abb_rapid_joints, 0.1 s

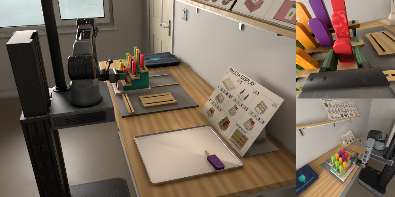R joints -81 61 105 82 -82 167, 314 401 127, 100 1 -10, 1 -100 -1, 48. Torso joints 579. Base. Camera 67 -1210 775, 21 87 -45, 97 -25 -1
MoveAbsJ [-80.5,61.0,105.5,81.5,-82.3,167.0], vmax, fine, tool0;
g_MoveTo 48.5;
Set_torso [579.1];
Set_base [0.0,0.0,0.0];

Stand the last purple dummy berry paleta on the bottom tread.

MoveAbsJ [-80.8,60.8,105.6,81.8,-82.4,167.0], vmax, fine, tool0;
g_MoveTo 54.5;
Set_base [0.0,0.1,0.0];
